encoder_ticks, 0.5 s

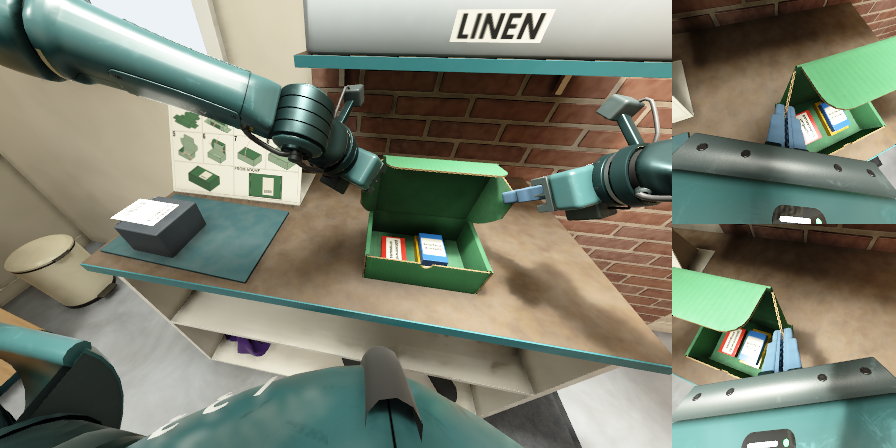R joints 127 73 -115 126 -99 51 30, 482 -236 181, 66 31 -69, 47 -88 4, 2. L joints 132 28 -120 119 -109 43 70, 490 21 180, 63 -35 -69, -54 -84 -6, 2. Torso joints 292. Base. Head 10 42. Camera 111 15 406, 73 13 -67, 17 -99 0
3491,2879,739,3477,922,2631,2385,2,3546,2371,677,3397,810,2539,2841,2,292,0,0,2048,2161,2526

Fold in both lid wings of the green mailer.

3386,2768,865,3546,723,2850,2854,0,3512,2181,765,3329,812,2812,3204,17,291,0,0,2048,2160,2526
